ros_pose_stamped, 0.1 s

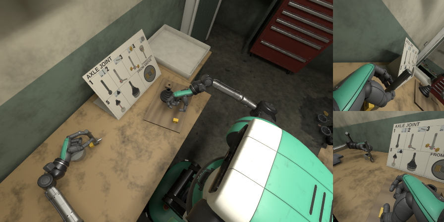R 389 -217 103, -25 62 -74, 93 37 0, 20, tips 16 23 107, 17 71 108, 7 44 74, -10 41 66, -22 39 60. L 598 160 114, -27 -92 -29, -95 30 -5, 12, tips 15 -31 124, 24 -59 125, 6 -58 125, -10 -43 56, -22 -42 51. Base. Camera 225 170 867, 23 -41 -88, -77 -63 9
right_pose: {position: {x: 0.3892, y: -0.2174, z: 0.1027}, orientation: {x: -0.525, y: -0.772, z: -0.200, w: 0.297}}
right_gripper: {position: 0.0200}
right_thumb: {thumb_x: 0.0163, thumb_y: 0.0226, thumb_z: 0.1067}
right_index: {index_x: 0.0166, index_y: 0.0713, index_z: 0.1080}
right_middle: {middle_x: 0.0066, middle_y: 0.0440, middle_z: 0.0738}
right_ring: {ring_x: -0.0101, ring_y: 0.0406, ring_z: 0.0661}
right_little: {little_x: -0.0215, little_y: 0.0392, little_z: 0.0596}
left_pose: {position: {x: 0.5975, y: 0.1599, z: 0.1136}, orientation: {x: 0.464, y: -0.656, z: 0.368, w: 0.469}}
left_gripper: {position: 0.0122}
left_thumb: {thumb_x: 0.0153, thumb_y: -0.0314, thumb_z: 0.1241}
left_index: {index_x: 0.0237, index_y: -0.0587, index_z: 0.1247}
left_middle: {middle_x: 0.0062, middle_y: -0.0584, middle_z: 0.1253}
left_ring: {ring_x: -0.0102, ring_y: -0.0425, ring_z: 0.0560}
left_little: {little_x: -0.0221, little_y: -0.0417, little_z: 0.0508}
base: {forward: 0.0000, left: 0.0000, turn_left: 0.000}

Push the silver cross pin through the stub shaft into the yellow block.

right_pose: {position: {x: 0.3767, y: -0.2312, z: 0.0908}, orientation: {x: -0.496, y: -0.782, z: -0.206, w: 0.317}}
right_gripper: {position: 0.0202}
right_thumb: {thumb_x: 0.0163, thumb_y: 0.0227, thumb_z: 0.1067}
right_index: {index_x: 0.0164, index_y: 0.0713, index_z: 0.1080}
right_middle: {middle_x: 0.0066, middle_y: 0.0441, middle_z: 0.0734}
right_ring: {ring_x: -0.0101, ring_y: 0.0406, ring_z: 0.0655}
right_little: {little_x: -0.0209, little_y: 0.0393, little_z: 0.0590}
left_pose: {position: {x: 0.6055, y: 0.1762, z: 0.1083}, orientation: {x: 0.469, y: -0.652, z: 0.371, w: 0.466}}
left_gripper: {position: 0.0000}
left_thumb: {thumb_x: 0.0186, thumb_y: -0.0514, thumb_z: 0.1170}
left_index: {index_x: 0.0220, index_y: -0.0488, index_z: 0.1207}
left_middle: {middle_x: 0.0056, middle_y: -0.0489, middle_z: 0.1207}
left_ring: {ring_x: -0.0106, ring_y: -0.0420, ring_z: 0.0567}
left_little: {little_x: -0.0216, little_y: -0.0417, little_z: 0.0511}
base: {forward: 0.0000, left: -0.0001, turn_left: -0.001}
